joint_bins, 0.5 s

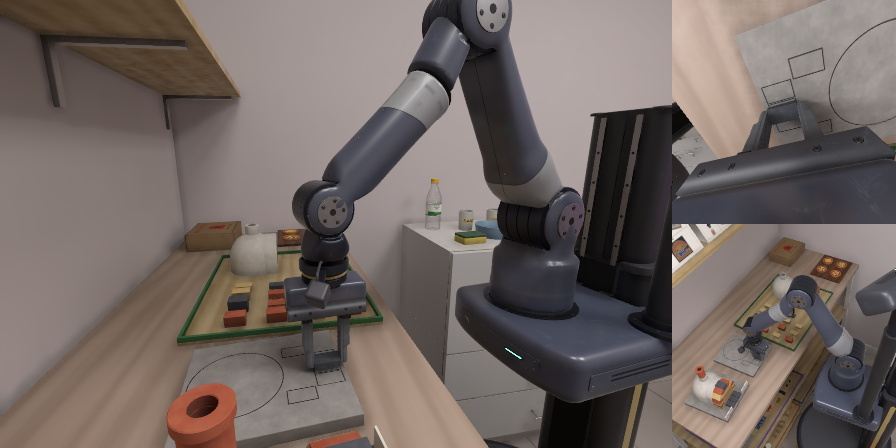R joints -6 39 94 0 47 -81, 489 48 37, 0 0 -100, 100 -4 0, 39. Torso joints 516. Base. Camera 592 465 335, -27 -94 -22, -96 28 -1

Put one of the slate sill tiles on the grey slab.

128 130 128 128 126 128 77 128 128 128 128
